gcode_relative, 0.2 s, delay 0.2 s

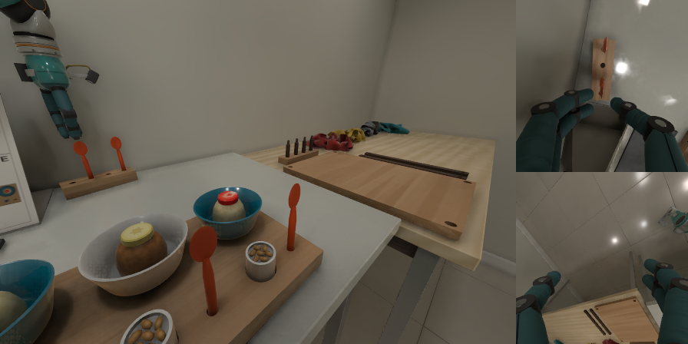R 272 -503 346, 20 -17 -97, -47 85 -25, 112, tips 0 -65 145, 12 64 147, -12 63 147. L 460 577 149, 1 -2 -100, -33 -94 1, 22, tips 0 20 146, 12 -19 146, -12 -19 147. Base. Head 19 22. Camera 196 31 222, 88 31 -38, 33 -94 0

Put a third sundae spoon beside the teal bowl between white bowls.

T1 G91 G1 X0.0 Y0.0 Z0.0 A0.0 B0.0 C0.0 S112.7
T2 G91 G1 X0.0 Y-0.5 Z-1.6 A0.0 B0.0 C0.0 S21.4
